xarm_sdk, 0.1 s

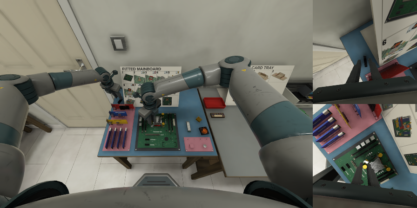R 479 33 100, 0 -1 -100, 76 -65 0, 17. L 717 295 56, 20 -7 -98, -35 -94 0, 29. Base. Head 0 52. Camera 133 2 722, 61 0 -79, 0 -100 0
right.set_servo_cartesian([479.3, 32.9, 100.0, 179.9, 0.3, 49.6])
right.set_gripper_position(110)
left.set_servo_cartesian([717.2, 294.6, 56.1, -179.8, -12.2, -20.3])
left.set_gripper_position(196)
base.move(0.0, 0.0, 0.0)
head.move(-0.1, 51.9)

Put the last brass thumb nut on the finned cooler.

right.set_servo_cartesian([478.9, 32.4, 87.4, 179.9, 0.1, 49.5])
right.set_gripper_position(0)
left.set_servo_cartesian([717.2, 294.5, 56.3, -179.8, -12.2, -20.3])
base.move(0.0, -0.1, 0.0)
